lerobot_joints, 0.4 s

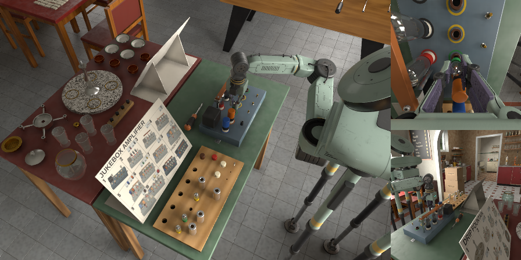R joints 83 101 -75 115 106 -99 -56, 613 -175 98, 0 0 -100, -100 0 0, 18. Torso joints 621. Base. Camera 303 780 1189, 29 -53 -79, -89 -46 -2
{"j1.pos": 83.2, "j2.pos": 100.5, "j3.pos": -74.9, "j4.pos": 114.7, "j5.pos": 105.9, "j6.pos": -99.1, "j7.pos": -55.9, "grip.pos": 15, "t1.pos": 620.7, "forward.pos": 0.0, "left.pos": 0.0, "turn_left.pos": 0.0}

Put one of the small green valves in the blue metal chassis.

{"j1.pos": 83.3, "j2.pos": 100.1, "j3.pos": -75.2, "j4.pos": 114.9, "j5.pos": 105.5, "j6.pos": -98.9, "j7.pos": -55.9, "grip.pos": 7, "t1.pos": 620.6, "forward.pos": 0.1, "left.pos": 0.0, "turn_left.pos": 0.0}
